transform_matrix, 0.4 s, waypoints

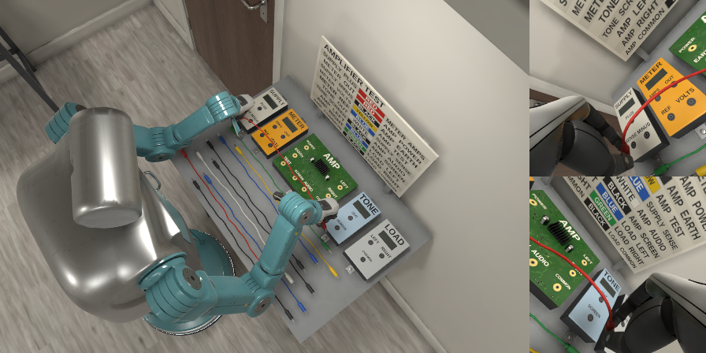R 481 -263 162, -8 -22 -97, 100 -7 -6, 1, tips 15 36 124, 16 59 125, 6 45 64. L 477 168 161, -14 20 -97, -97 -24 9, 0, tips 15 -37 124, 16 -59 125, 6 -45 63. Base. Camera 156 -425 1348, 21 30 -93, 81 -58 0
right matrix: 0.055 0.995 -0.077 0.481 0.972 -0.071 -0.222 -0.263 -0.226 -0.063 -0.972 0.162; gripper: 0.001; thumb: 0.015 0.036 0.124; index: 0.016 0.059 0.125; middle: 0.006 0.045 0.064
left matrix: 0.210 -0.968 -0.140 0.477 -0.950 -0.236 0.204 0.168 -0.231 0.090 -0.969 0.161; gripper: 0.000; thumb: 0.015 -0.037 0.124; index: 0.016 -0.059 0.125; middle: 0.006 -0.045 0.063
base: 0.000 0.000 0.000

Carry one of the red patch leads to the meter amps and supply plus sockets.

right matrix: 0.108 0.989 -0.102 0.516 0.993 -0.103 0.050 -0.186 0.039 -0.107 -0.994 0.175; thumb: 0.016 0.043 0.122; index: 0.017 0.051 0.123; middle: 0.006 0.045 0.065
left matrix: 0.337 -0.931 -0.137 0.513 -0.941 -0.328 -0.089 0.192 0.037 0.159 -0.987 0.174; thumb: 0.016 -0.042 0.122; index: 0.016 -0.053 0.123; middle: 0.006 -0.044 0.064
